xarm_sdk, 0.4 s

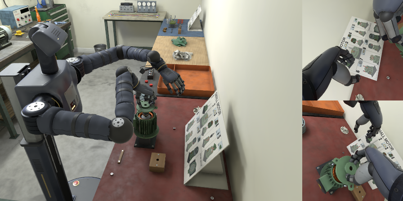R 467 52 225, 0 -1 -100, 92 38 -1, 36, tips 15 21 124, 24 71 125, 6 72 125, -10 42 56, -22 42 51. L 621 132 244, 35 -6 -93, -53 81 -25, 46, tips 15 -16 124, 21 -77 126, 4 -78 125, -13 -78 122, -28 -80 109. Base. Camera 513 -932 873, -1 84 -54, 100 1 -1
right.set_servo_cartesian([466.6, 51.9, 224.9, -179.6, 0.6, 112.4])
right.set_gripper_position(320)
right.move_thumb(15.0, 20.5, 124.2)
right.move_index(23.8, 71.2, 125.1)
right.move_middle(6.3, 72.3, 124.9)
right.move_ring(-10.0, 42.3, 56.1)
right.move_little(-21.7, 41.7, 50.7)
left.set_servo_cartesian([620.7, 132.0, 244.4, -164.9, 14.8, -142.9])
left.set_gripper_position(409)
left.move_thumb(15.3, -16.4, 124.0)
left.move_index(21.1, -77.4, 125.6)
left.move_middle(3.7, -77.8, 125.1)
left.move_ring(-12.9, -77.7, 122.0)
left.move_little(-27.7, -79.6, 109.4)
base.move(0.0, 0.0, 0.0)

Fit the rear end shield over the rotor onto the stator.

right.set_servo_cartesian([467.5, 51.2, 201.9, -179.7, 0.6, 112.3])
right.set_gripper_position(189)
right.move_thumb(16.9, 42.9, 118.4)
right.move_index(22.2, 60.1, 122.4)
right.move_middle(6.1, 60.8, 121.3)
right.move_ring(-10.5, 41.7, 56.8)
right.move_little(-21.4, 41.7, 50.6)
left.set_servo_cartesian([620.8, 131.9, 244.2, -165.0, 14.8, -142.9])
left.move_thumb(15.6, -15.8, 123.9)
left.move_index(21.4, -77.2, 125.6)
left.move_middle(3.7, -77.7, 125.1)
left.move_ring(-12.8, -78.6, 121.9)
left.move_little(-27.6, -79.7, 109.4)
